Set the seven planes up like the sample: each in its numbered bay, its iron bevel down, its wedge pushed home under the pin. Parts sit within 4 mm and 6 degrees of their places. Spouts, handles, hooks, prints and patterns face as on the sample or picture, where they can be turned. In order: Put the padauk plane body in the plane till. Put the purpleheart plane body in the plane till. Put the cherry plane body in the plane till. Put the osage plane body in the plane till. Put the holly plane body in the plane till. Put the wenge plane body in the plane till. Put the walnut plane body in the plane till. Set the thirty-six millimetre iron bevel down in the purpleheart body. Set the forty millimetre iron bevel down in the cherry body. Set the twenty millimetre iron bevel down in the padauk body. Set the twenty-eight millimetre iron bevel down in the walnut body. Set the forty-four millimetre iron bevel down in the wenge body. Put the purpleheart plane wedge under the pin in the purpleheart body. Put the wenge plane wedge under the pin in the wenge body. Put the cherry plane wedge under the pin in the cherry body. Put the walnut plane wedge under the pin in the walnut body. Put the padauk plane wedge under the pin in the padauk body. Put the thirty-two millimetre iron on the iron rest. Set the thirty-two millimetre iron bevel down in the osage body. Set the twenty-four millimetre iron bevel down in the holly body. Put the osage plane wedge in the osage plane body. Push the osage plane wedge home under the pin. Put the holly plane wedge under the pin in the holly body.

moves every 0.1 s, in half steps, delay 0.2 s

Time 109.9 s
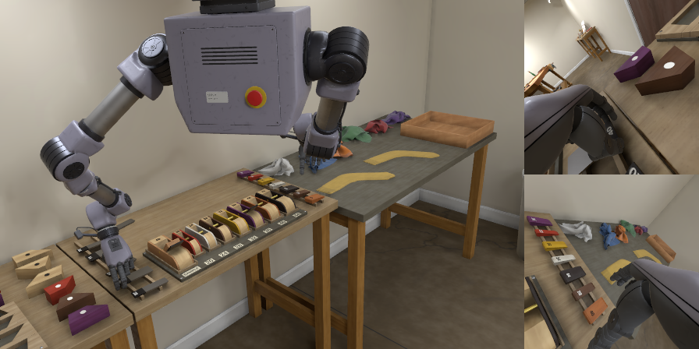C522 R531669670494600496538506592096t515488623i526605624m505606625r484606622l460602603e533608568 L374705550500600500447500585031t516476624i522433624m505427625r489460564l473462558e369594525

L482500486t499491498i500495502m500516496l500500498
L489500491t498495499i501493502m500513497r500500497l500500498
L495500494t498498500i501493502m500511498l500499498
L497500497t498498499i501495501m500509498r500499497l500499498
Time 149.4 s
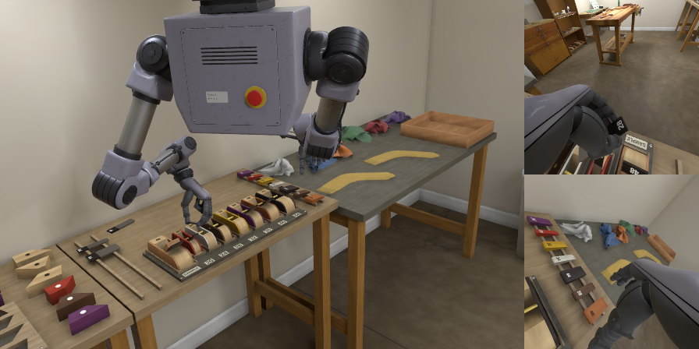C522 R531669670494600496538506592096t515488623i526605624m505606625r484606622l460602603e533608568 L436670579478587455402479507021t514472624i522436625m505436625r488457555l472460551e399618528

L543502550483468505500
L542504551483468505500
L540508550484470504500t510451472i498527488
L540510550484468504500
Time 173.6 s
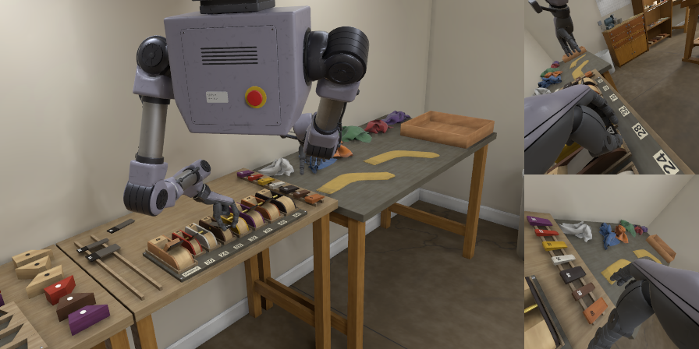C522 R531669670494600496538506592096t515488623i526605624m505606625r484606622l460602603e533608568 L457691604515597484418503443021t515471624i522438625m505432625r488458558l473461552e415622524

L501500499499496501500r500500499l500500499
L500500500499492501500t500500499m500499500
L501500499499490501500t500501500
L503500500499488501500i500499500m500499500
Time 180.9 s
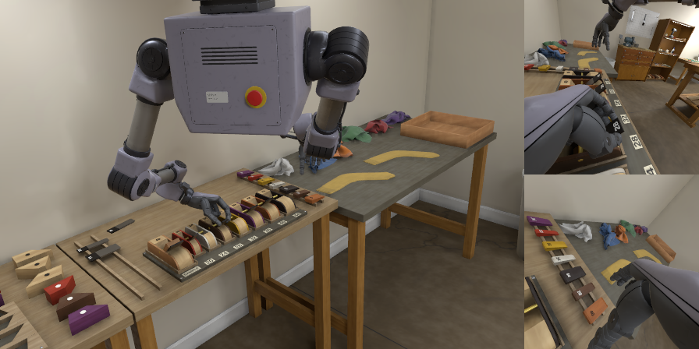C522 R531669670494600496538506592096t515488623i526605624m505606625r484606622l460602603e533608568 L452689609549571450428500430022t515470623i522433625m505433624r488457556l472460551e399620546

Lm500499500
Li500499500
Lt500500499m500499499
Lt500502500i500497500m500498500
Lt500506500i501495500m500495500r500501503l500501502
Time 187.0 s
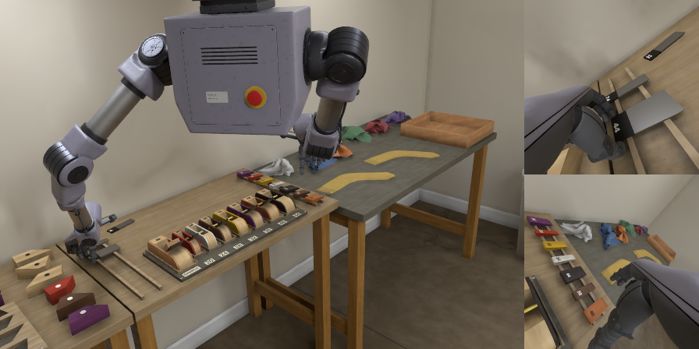C522 R531669670494600496538506592096t515488623i526605624m505606625r484606622l460602603e533608568 L339705588500600500576500435041t515481624i523425625m505426625r489460566l473462559e372596521

L493500495t503480495r500500497
L488500490t503489498i499513498m500500501r500500497l500500498
L485500487t503495500i499511499m500496502l500500498
L485500487t503497500i499510499m500495502r500500497l500500498
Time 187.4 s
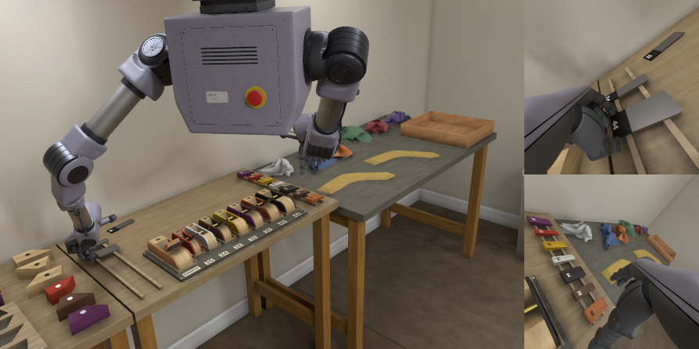C522 R531669670494600496538506592096t515488623i526605624m505606625r484606622l460602603e533608568 L338705588500600500576500435030t513474623i523422625m505437622r489460563l473462557e372595521

L489500488t502498500i499508500m500495502r500499497l500500498
L492500491t501498499i499506499m500496501l500499498
Lt500498500r500498500
Lt500498499i500503499r500499501l500499500
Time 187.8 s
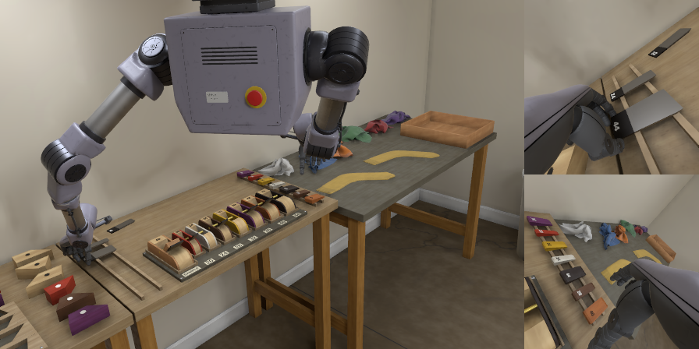C522 R531669670494600496538506592096t515488623i526605624m505606625r484606622l460602603e533608568 L335705585500600500576500435036t516479624i523424626m505432624r489460558l473462554e371594520

L500500500500504500500t500498500i500501500m500501500r500500501l500500501
L500500500500506500500t500499500i500499501r500501500l500501501
L497500500500508500500i500499500m500501500
L497500500500508500500t500501500i500499500m500499500
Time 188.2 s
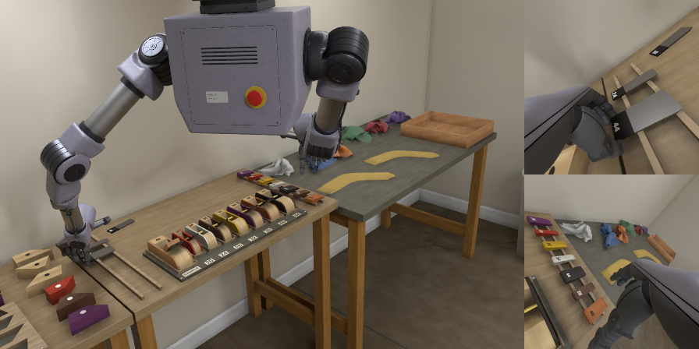C522 R531669670494600496538506592096t515488623i526605624m505606625r484606622l460602603e533608568 L335705585500600500575500434038t515480624i523424625m505430625r488459559l473461553e370594520

L497500500501510499500i500499500m500498500
L497500500501510499500t500503500i500496500m500496500
L497500500500508500500t500506500i501494500m500491500r500501502l500500502
L503500503500506500500t500508500i501493500m500490501r500501504l500500503
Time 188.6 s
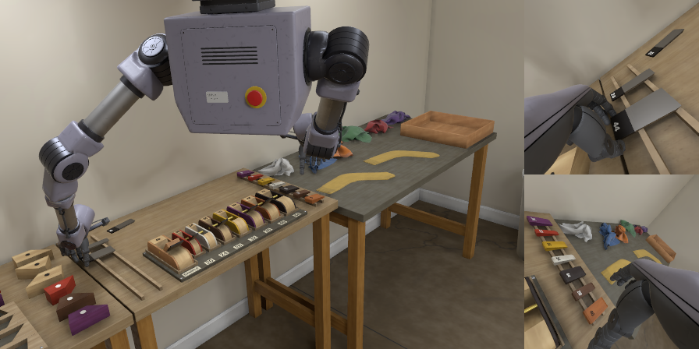C522 R531669670494600496538506592096t515488623i526605624m505606625r484606622l460602603e533608568 L334705585500600500571500429040t515481624i523422626m505430625r488459559l473462554e369593522

L510500507t500506500i500497500m500492501r500500505l500500504
L514500512i500500499r500500505
L518500514i500502500m500498500l500500502
L515500511r500500502
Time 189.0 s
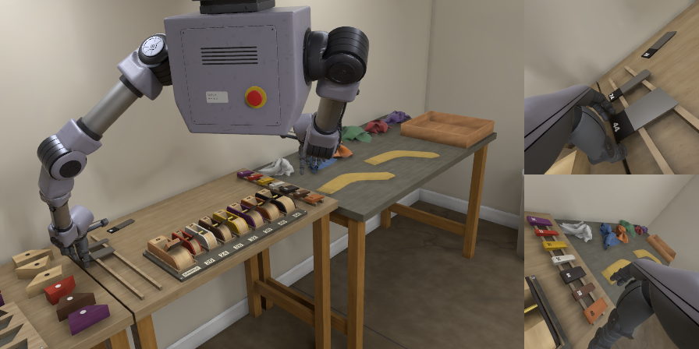C522 R531669670494600496538506592096t515488623i526605624m505606625r484606622l460602603e533608568 L335705586500600500567500426056t515488624i524416626m505419625r489460563l473462558e369593522

L510500505
hold
hold
Lt500498500i500501500m500502500l500500501
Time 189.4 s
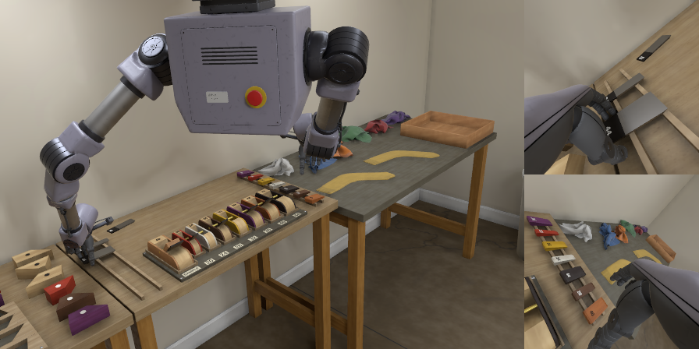C522 R531669670494600496538506592096t515488623i526605624m505606625r484606622l460602603e533608568 L338705587500600500567500426057t515489624i524418626m505418625r489460566l473462559e370594522

Lt500495500i500504500m500505500
Li500504500m500505500
Lt500495500i500505500m500505500
Lt500496500i500505500m500505500
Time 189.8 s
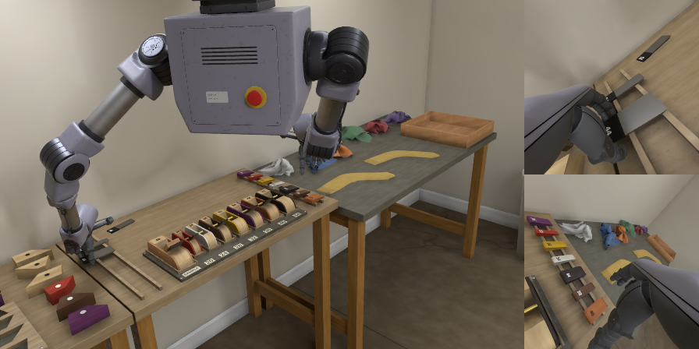C522 R531669670494600496538506592096t515488623i526605624m505606625r484606622l460602603e533608568 L338705587500600500567500426051t515486624i523420626m505421625r489460566l473462560e370594522

Lt500496500i499506500m500505500
Lt500496500i499506500m500506500
Lt500499500i500502500m500501500
Lt501479496i499510498m500509497r500500499l500500499
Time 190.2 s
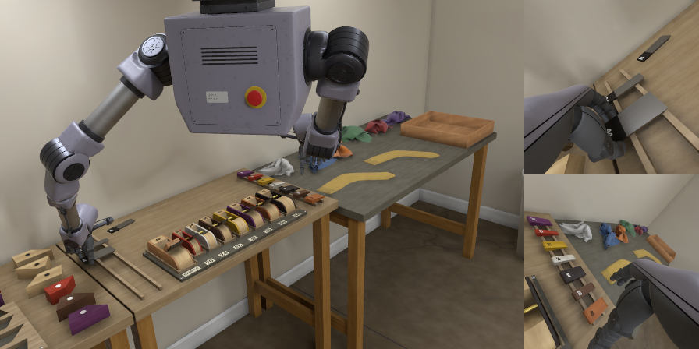C522 R531669670494600496538506592096t515488623i526605624m505606625r484606622l460602603e533608568 L338705587500600500567500426042t515483625i523426626m505426626r489460566l473462560e370594522

Lt504459485i498520494m500518492r500500497l500500497
Lt506447474i498528490m500526488
Lr500500497
Lt507448474i498530489m500528488r500500497l500500498
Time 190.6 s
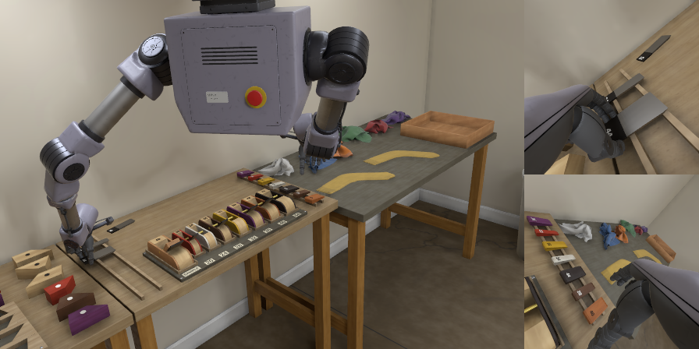C522 R531669670494600496538506592096t515488623i526605624m505606625r484606622l460602603e533608568 L338705587500600500567500426038t515480624i523427626m505427625r489460564l473462558e370594522

Ll500500498
Lr500500497l500500498
R502498496 L500496500l500500498
R507494480 L499482501r500499497l500499498
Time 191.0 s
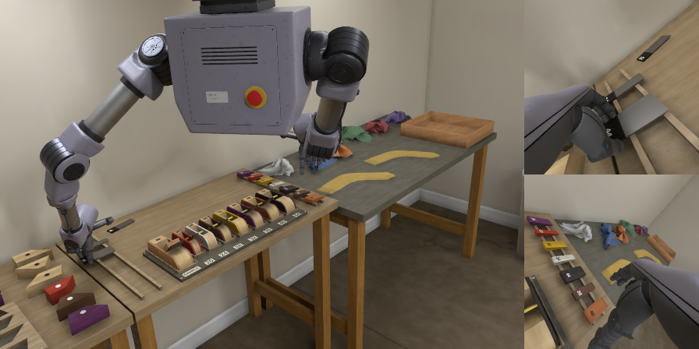C522 R531669670494600496538506592096t515488623i526605624m505606625r484606622l460602603e533608568 L338705587500600500567500426037t513479624i523428625m505427625r489460560l473462555e370594522

R507494478 L499468501500502503500
R500498489 L500476500t509448474r500499498l500499498
hold
L501498501
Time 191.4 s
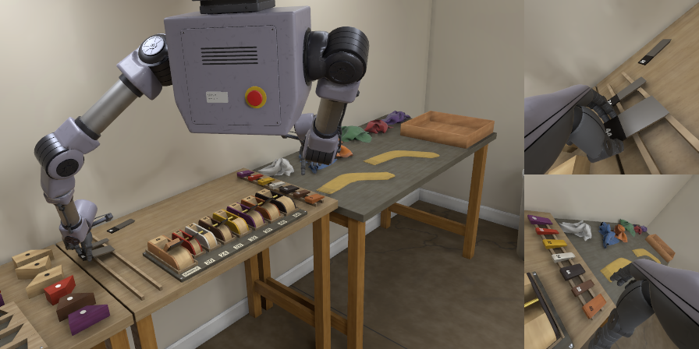C522 R532668667494600496538506592096t515488623i526605624m505606625r484606622l460602603e532610564 L338700587499600500567501426037t513480624i523428625m505427625r488459557l473461553e367590521

Lt510448473r500498499l500499499
R503500500 L500496500
R513504496499502499500 L500480500
R524508491499502496500 L500464500501500504500
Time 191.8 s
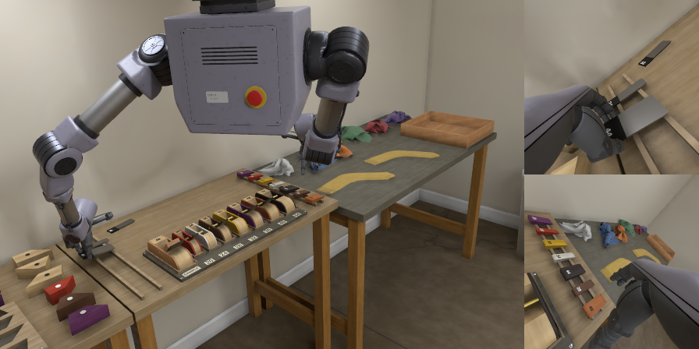C522 R532668667494600496538506592096t515488623i526605624m505606625r484606622l460602603e532611564 L338700588499600500567501426037t515480624i523428626m505428625r488457556l472460551e367589520

R539516483500504494500 L500454500504500513500
R554522473499506493500 L504450499506502522500
R569530453499508490500 L507446499507504529500
R572534439500510489500 L506444500509502530500
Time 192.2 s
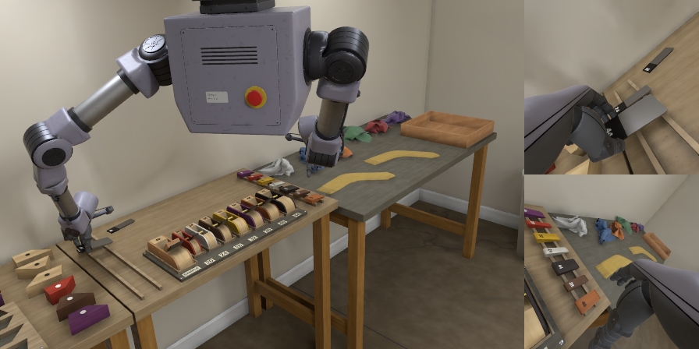C522 R539670664497600495541505591096t515488623i526605624m505606625r484606622l460602603e534612562 L338692587492600502566507426037t516480624i523427626m505428625r488457556l472460551e363583519

R573536422500510489500 L504442499508502533500
R563532418500510489500 L504442499508504533500
R555528412500508489500 L504444499509504530500
R542520404502506490500 L503448500509502527500
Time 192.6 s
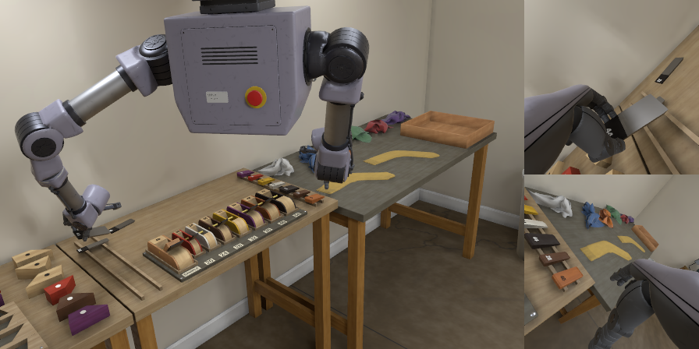C522 R555677649505600495548502588096t515488623i526605624m505606625r484606622l460602603e539619550 L338679588468594508561527425037t516480624i523428626m505428625r488457556l472460551e360576517

R519512396502506493500 L503460500507502523500
R495504391504506496500 L501474499505502517500
R481494393506506497500 L499486499
R479486392504506499500
